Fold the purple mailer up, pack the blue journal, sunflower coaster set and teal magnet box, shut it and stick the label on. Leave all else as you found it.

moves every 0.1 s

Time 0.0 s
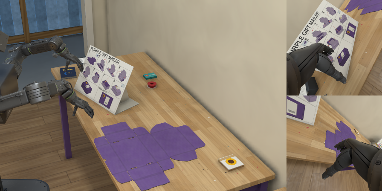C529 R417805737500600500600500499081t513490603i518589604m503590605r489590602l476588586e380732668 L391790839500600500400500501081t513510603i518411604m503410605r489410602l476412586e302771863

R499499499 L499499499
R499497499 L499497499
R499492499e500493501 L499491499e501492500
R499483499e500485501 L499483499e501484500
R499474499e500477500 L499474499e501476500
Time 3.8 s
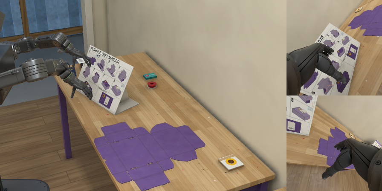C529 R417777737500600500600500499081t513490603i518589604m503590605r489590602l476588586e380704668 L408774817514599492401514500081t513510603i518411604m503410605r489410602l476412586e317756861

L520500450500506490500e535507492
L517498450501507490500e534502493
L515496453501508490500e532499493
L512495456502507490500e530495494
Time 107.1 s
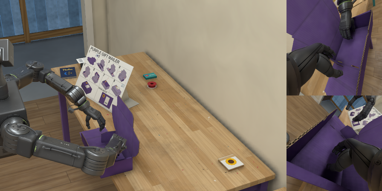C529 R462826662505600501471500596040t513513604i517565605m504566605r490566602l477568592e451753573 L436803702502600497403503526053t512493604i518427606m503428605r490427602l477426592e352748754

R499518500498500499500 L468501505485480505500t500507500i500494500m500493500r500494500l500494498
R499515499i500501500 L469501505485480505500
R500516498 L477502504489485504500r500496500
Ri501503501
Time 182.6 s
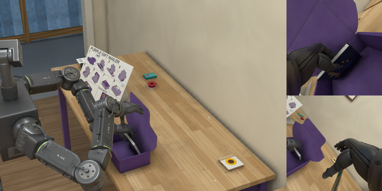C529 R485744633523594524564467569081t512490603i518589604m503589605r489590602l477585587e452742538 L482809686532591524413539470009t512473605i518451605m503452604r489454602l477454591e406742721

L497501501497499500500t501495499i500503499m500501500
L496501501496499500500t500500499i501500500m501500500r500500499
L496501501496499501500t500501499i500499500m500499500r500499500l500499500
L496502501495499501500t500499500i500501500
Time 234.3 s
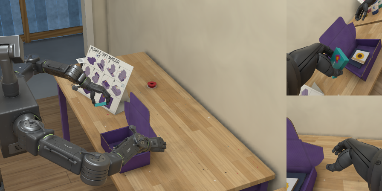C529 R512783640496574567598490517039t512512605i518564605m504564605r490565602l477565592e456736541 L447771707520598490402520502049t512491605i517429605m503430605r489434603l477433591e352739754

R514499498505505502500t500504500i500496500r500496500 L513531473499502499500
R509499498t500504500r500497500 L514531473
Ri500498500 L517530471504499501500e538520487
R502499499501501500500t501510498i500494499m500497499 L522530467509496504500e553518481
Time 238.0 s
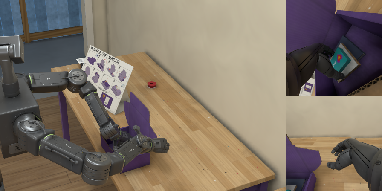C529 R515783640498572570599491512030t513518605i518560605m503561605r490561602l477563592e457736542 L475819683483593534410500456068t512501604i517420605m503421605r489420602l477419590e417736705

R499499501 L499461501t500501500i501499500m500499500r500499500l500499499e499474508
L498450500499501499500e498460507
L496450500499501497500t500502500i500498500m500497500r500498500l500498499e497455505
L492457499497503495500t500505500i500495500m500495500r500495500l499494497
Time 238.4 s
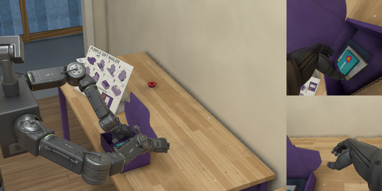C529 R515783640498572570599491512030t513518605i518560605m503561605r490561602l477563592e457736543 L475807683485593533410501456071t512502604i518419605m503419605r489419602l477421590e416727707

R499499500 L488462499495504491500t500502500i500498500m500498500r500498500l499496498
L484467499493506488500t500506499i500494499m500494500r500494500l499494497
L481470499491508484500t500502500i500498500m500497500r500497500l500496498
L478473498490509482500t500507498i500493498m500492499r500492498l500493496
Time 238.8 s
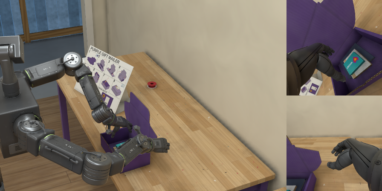C529 R515783640498572570599491513030t513518605i518560605m503561605r490561602l477563592e457736543 L471796682497596528408509461081t512508604i518413605m503414606r489413603l477416588e412717714

L477474498490510480500t500503499i500499500m500499500r500499500l500498499
L478474498490510480500t500505498i500495498m500494498r500495498l500495497
L480472498490510480500t500502499i500499499m500500501r500500501l499499499e476491530
L483470499491509481500t500505498i500494497m500494498r500494497l500495496e477491526
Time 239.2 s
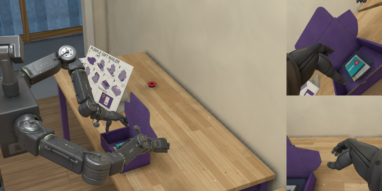C529 R515783640498572570599491513030t513518605i518560605m503561605r490561602l477563592e457736543 L466788681521596518408525469081t512513602i518410604m503409605r489408601l477411585e405714724

L487466499493508482500t500502499i500497498m500498499r500497499l500497498
L494456500496507483500t500507496i500490494m500492495r501493495l500492494
R499499501 L502447502499507483500t500504498i500496498m500500499r501500500l500499500e479480514
L510440504502506483500t500505497i500490494m500495496r500495497l500496497e480476510
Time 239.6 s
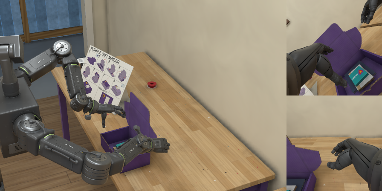C529 R515783640498572570599491512030t513518605i518560605m503561605r490561602l477563592e457736543 L464776680540591511412541475081t512518599i518407603m503403602r490403598l477406582e398709730

L517441506504506484500t500508495i500489492m500491494r500492494l499492493e482476507
R499499500 L525454509503504488500t500512490i500483487m500487491r500485489l498489489e487483504
L533469514502503494500m500489492e494491500
L546485520500501501500m500493494l498495494e501495497
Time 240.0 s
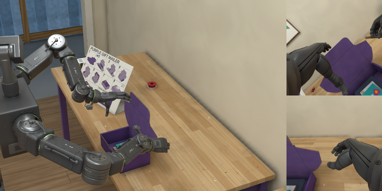C529 R515783640498572570599491512030t513518605i518560605m503561605r490561602l477563592e457736543 L471760683552585511417553481081t513529591i517393592m503392594r490391590l475397573e393703732

L556495526499501508500m500497497r500498498l499497496e507497492
L557505528498500513500e513499487
L551512525497500515500e517501483
L539520519497500514500e518505483
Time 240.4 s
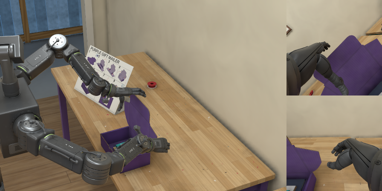C529 R516783640498572570599491512030t513518605i518560605m503561605r490561602l477563592e457736543 L488761691542590510412543481081t512531589i517390590m503389591r490389588l475396571e396702729

L526525513497500512500
L508524505
L493520498499500503500
L482514493500500498500
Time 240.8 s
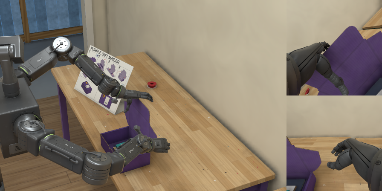C529 R516783640498572570599491512030t513518605i518560605m503561605r490561602l477563592e457736543 L493768693533594507408533480081t512531589i517390590m503389591r490389588l474396571e400705726

L477510490501500494500
L477509489502500490500
L479509490502500486500e499518509
L482513491503500482500e502524507
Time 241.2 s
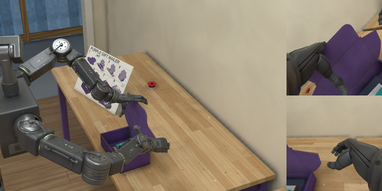C529 R515783640498572570599491512030t513518605i518560605m503561605r490561602l477563592e457736543 L487771690541591509411542481081t513531589i517390589m503389591r490389588l474395571e398708729

L485517492503500479500
L489522494504500477500l499498498
L493526495503500477500i500501501
L498532497503501477500
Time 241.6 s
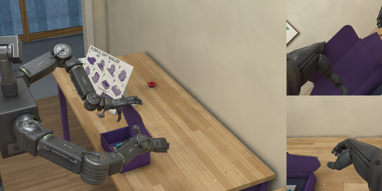C529 R515783639498572570599491512030t513518605i518560605m503561605r490561602l477563592e457736543 L483773688561578515424563484081t512531589i518389588m503389591r490389588l473392566e399717731

Re500501501 L501536499502501477500i500502502e506562501
L505535501502501477500l501502503e501566501
L506529502502500476500e499567497
L510528504503500475500e497568492
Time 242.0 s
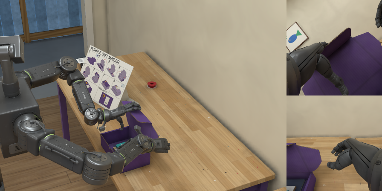C529 R516783640498572570599491512030t513518605i518560605m503561605r490561602l477563592e457737543 L485781688575564517438577487081t512531589i517391590m503389591r490389588l474393567e401735731

L515527506503500474500l501502503e496567487
L517526507503501477500i500499499e495561484
L517523508503501481500e495551484
L511516506e496534488
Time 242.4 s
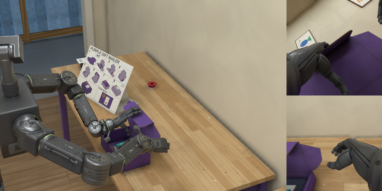C529 R515783640498572570599491512030t513518605i518560605m503561605r490561602l477563592e457736543 L491788689589540520461592491081t512531589i517390590m503389591r490389588l474395570e400753727

L506509504501500493500
hold
L500502502500500498500
hold
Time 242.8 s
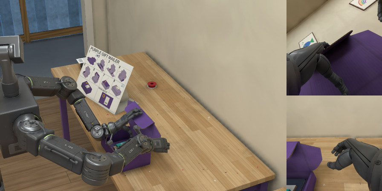C529 R515783640498572570599491512030t513518605i518560605m503561605r490561602l477563592e457736543 L492790690592534520466594493081t512531589i517390589m503389591r490389588l474395570e399757725

hold
hold
Ll500500499
L497498500
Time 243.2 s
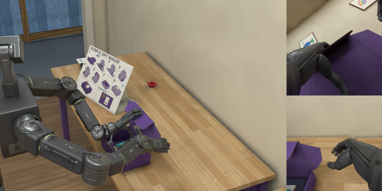C529 R516783640498572570599491512030t513518605i518560605m503561605r490561602l477563592e457736543 L493791690592534520467594493081t512531589i517390589m503389591r490389588l474395570e399758725

L485488496499500503500e488502512
L471475492498499507500e475504524
L457466495496500512500l499498497e461507534
L449461501494500515500t500499502i500502502m500502502r500502502l500501501e451507538
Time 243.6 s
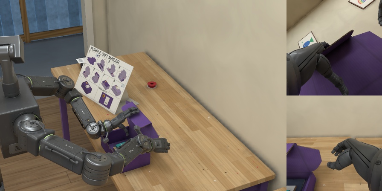C529 R516783640498572570599491513030t513518605i518560605m503561605r490561602l477563592e457737543 L486786688589541521460591491081t513531589i518390589m503389591r490389588l475396572e394758731

L446461509491501518500t500497502i500502501m500501500l500499499e446505538
L447464514489502519500t500495504i500503502m500502501r500503503l500501501e449495536
L453473516488502518500t500495504i500503502
L461482518487502515500t500495504m500502501r500504503
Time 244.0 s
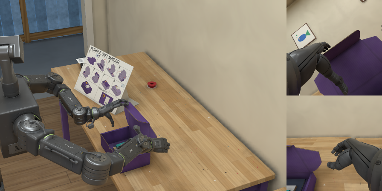C529 R515783640498572570599491513030t513518605i518560605m503561605r490561602l477563592e457737543 L470776691579559514443580481081t513527593i517393592m503391592r490392590l475398573e378758742

L469489520487501513500t500502499i500500501m500501502l500501501
L475494522487501512500t500499501i500503503m500504504r500505504l501502503
L478496526487500511500i500504504r500505503
L480497528487499510500t500495503i500506504m500507505r500506504l501503503
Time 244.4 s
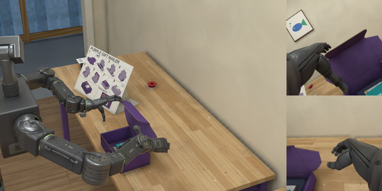C529 R516783640498572570599491512030t513518605i518560605m503561605r490561602l477563592e457737543 L462774696572569506434570473081t513526594i517395594m503394595r490396594l475399575e367753748

L482498531487498509500t500495503i500506504r500506504l501504504e466479515
L483498532487498509500t500496503i500506504m500507505l500506505
L485499534487498508500t500492505i500505503r500505503l500504504
L487499534487498508500t500492505i500507504m500507504r500505503l500506505
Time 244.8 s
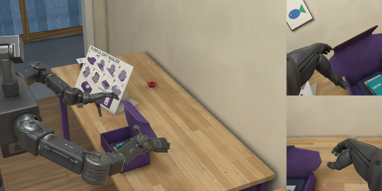C529 R515783640498572570599491512030t513518605i518560605m503561605r490561602l477563592e457736543 L457774705565576496428559463081t513520598i517402599m503401600r490402598l476404580e356747752

L489499534488497508500t500492504m500505503r500505503l500505504
L491499533489497507500t500493503i500506504m500507504r500505503l500506505
L493499531489497507500t500494503i500509504m500505503r500505502l500507504
L494499530489498506500t500493502i500506503m500507502r500506501
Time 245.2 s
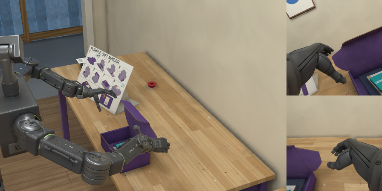C529 R515783640498572570599491512030t513518605i518560605m503561605r490561602l477563592e457736543 L453774715559580488425548454081t512511603i517408603m503408604r490408602l476411585e347742754

L496499527489498506500t500492502i500505502r500505500l500504502
L498499526490498506500t500495501i500504501m500507500r499507500l500504502
L501501523490498505500t500492500i500504500m500510500l500503502
L502502523490497505500t500497500i500506500m500506500r500507500l500504502
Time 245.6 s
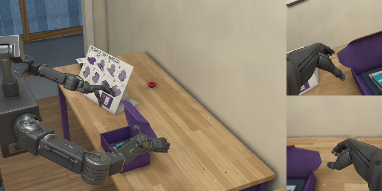C529 R515783640498572570599491512030t513518605i518560605m503561605r490561602l477563592e457736543 L452774723554582480424537447076t512504605i517416606m503416605r490416602l477420590e343739754

L504503523490497504500t500493499i501509499m500505500l500504502
L505504523490497504500t500493499i501511500m500507500r500507500
L507506522490497503500t500497500i501500500m500501500r500505500l500502501
L509507522490497502500t501491500i500504500m500505499r500508500l500505501
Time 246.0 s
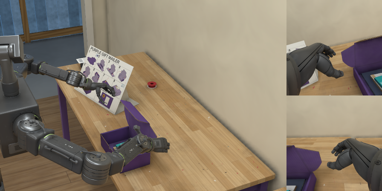C529 R515783640498572570599491512030t513518605i518560605m503561605r490561602l477563592e457736543 L453776731551581471424526441056t512495605i518427606m503425605r489424602l477424591e342738754

L510507521490497502500t500499500m500502500r500502500l500503500
L511508519490496501500t500495500i499509500m500508500r500506500l500507500e511498500
L513509517490496501500t500497500i500505500m500511501r500505500l500504500e513499500
L514510515490496500500t500494500i500505500m500511500r500507500l500505500
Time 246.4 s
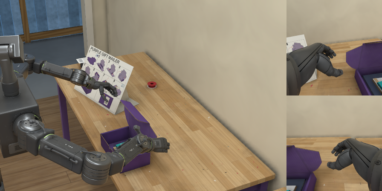C529 R515783640498572570599491512030t513518605i518560605m503561605r490561602l477563592e457736543 L457779737550578464426518436046t513490605i518432605m503431605r490431602l477431592e344738754

L516510513490496500500t500497500i500505500m500505500r500505500l500504500
R499499500 L517510510490495499500t500497500i500505500m500504500r500505500l500504500
R499500503 L519510505490495499500t500496500i500505500m500502500r500505500l499504500
R498501509502500501500 L523510497490494498500r500503500
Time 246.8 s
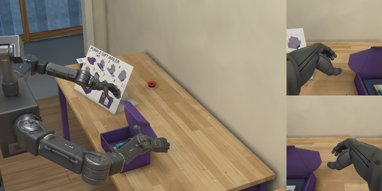C529 R515783640498572570599491512030t513518605i518560605m503561605r490561602l477563592e457737543 L462782741553574458429511431035t513486605i518438605m503439606r490437602l477436592e349739754

R496504527504502502500 L529509481491494497500m500502500
R493506546507503502500 L535509464492494495500t500492498i500505499m500503499
R488506556508504502500e515526536 L535506453493494494500t500498500i500501500m500500499
R483503556509505500500e512528535 L531503450494494493500i500499500m500499500
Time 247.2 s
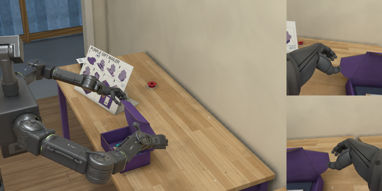C529 R514784651498568573599493510030t512518605i518560605m503561605r490561602l477563592e460741550 L472785733558568455433507426026t513480604i518442605m503441605r490439602l476437592e358746752

R482501544509507499500 L522500458495493492500
R484499531510509497500 L513499469495491491500
R488499518511513496500 L506500480496488490500
R491500510512516495500 L502500488496484488500
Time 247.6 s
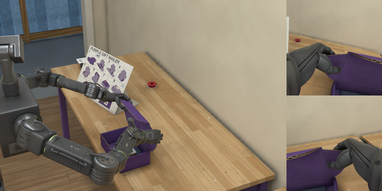C529 R509785663505561579600491501030t512518605i518560605m503561605r490561602l477563592e461750557 L479785722567560457440509420030t513482605i518439605m503439605r490439602l476437592e364755748

R494500505513520494500 L500501492497481487500e504532485
R495500502513522494500 L499500495497479486500
R495500501513523493500 L498500495498478486500
R494500499512523492500e492531519 L497500495499477486500l501500500
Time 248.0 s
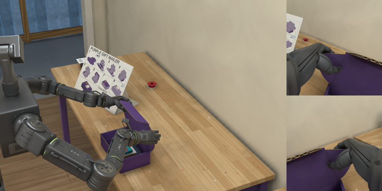C529 R508785664525550583597487478030t512518605i518560605m503561605r490561602l477563592e458761560 L480785721582549471459513410030t513482605i518439605m503439605r490439602l476437592e366765743

R494500499511523490500e490532522 L496500495501477486500
R493500500509523490500e487536526 L496500495502477487500l501501500e512534472
R493500500507520491500t502501499m501500500e483538526 L495500494502479489500e510534470
R492501499505517493500e482537523 L494500493502482491500l500502500e507534469
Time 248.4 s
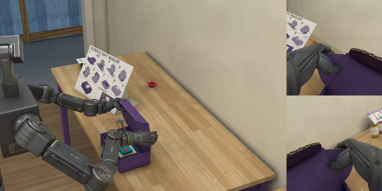C529 R507784664548538579587481455031t511517605i518560605m503561605r490561602l477563592e455771566 L479784720592538492484519403031t512482605i518439605m503439605r490439602l477436592e368775736

R487501499503512495500e481532518 L491501489502487495500e502531472
R482501500e480528513 L489501485501492497500e497528474
R477501503501503499500t502501500m500499500e480525509 L488501480501497499500t501500499e494525477
R475501506500499500500t500500501e480524507 L489500476500501499500m500502500e492523478
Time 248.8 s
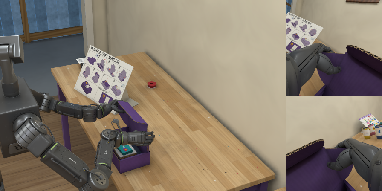C529 R503784664558534575582479446030t513518604i518560605m504561605r490561602l477563592e449780570 L476784718594534502495520402031t513482605i518439605m503438605r490439602l477437592e368783728

R477501509500498500500m499499500e480523509 L492500475e494522477
R480501510e481521511 L496500477500502500500e496520476
R486501509e486515510 L499500482e499515481
Rm500498499e492509507 Lt500500501i500502500m500502499
